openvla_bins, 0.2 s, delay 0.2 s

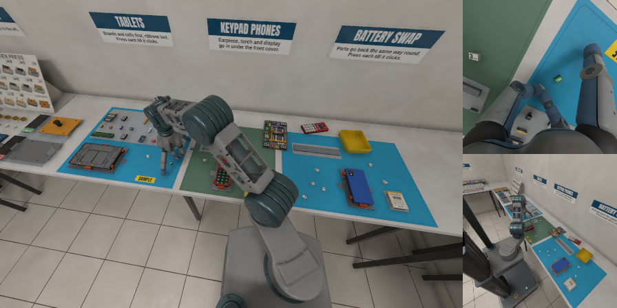R -260 6 826, 0 59 81, -92 -31 23, 0, tips 0 -7 157, 108 0 151, 0 8 157, -107 0 151. Base. Camera 693, 0 -59 -81

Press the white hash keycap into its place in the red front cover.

132 117 109 128 137 139 0 128 128 128 126 128 129 128 128 128 130 128 129 128 128 128
